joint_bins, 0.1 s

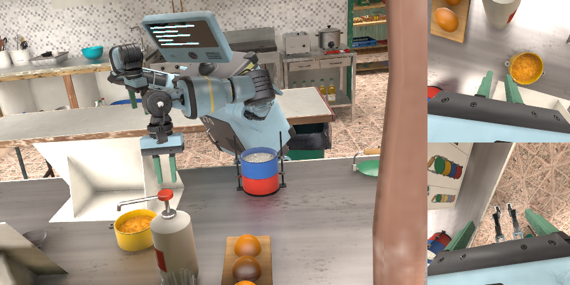R joints 138 10 -73 86 -69 111 -97, 432 -2 253, 0 0 -100, 0 -100 0, 110. L joints -21 132 48 71 109 -88 -114, 579 470 182, 10 13 -99, 80 -60 0, 28. Torso joints 404. Base. Camera 961 1357 659, -49 -79 -38, -82 56 -11

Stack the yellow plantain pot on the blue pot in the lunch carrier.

128 128 128 128 128 128 128 255 116 133 132 117 128 139 97 64 128 128 128 128
